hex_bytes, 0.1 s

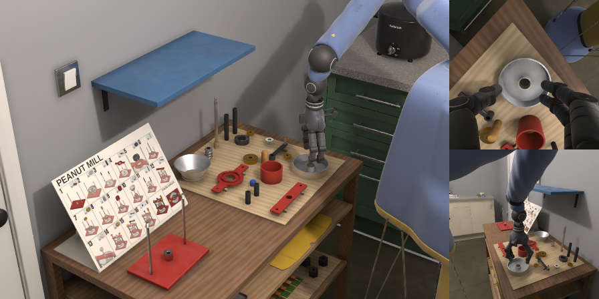R 289 1247 2096, 0 100 1, 19 1 -98, 74, tips 0 -55 177, 15 42 178, -15 42 178. Base. Camera 2129, -1 51 86, 100 1 0

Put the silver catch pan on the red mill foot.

8008008008008008009B480083C800800814800800814800800800800
